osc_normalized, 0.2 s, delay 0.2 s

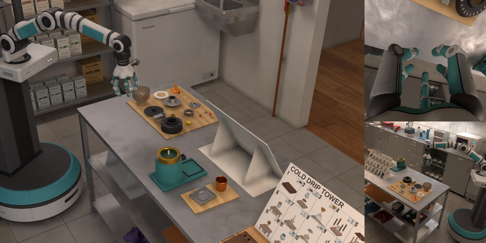R 771 -28 1011, 0 1 -100, 39 -92 0, 55, tips 0 -35 147, 34 -11 147, 21 29 146, -21 29 146, -34 -11 146. Base. Camera 1903 -1742 2146, -36 76 -54, 90 44 1

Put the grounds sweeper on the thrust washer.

[0.000, 0.000, 0.000, 0.000, 0.000, 0.000, 0.30, 0.000, 0.000, 0.000, 0.000, 0.000, 0.000, 0.000, 0.000, 0.000, 0.000, 0.000, 0.000, 0.000, 0.000, 0.000, 0.173, 0.330, -0.001]
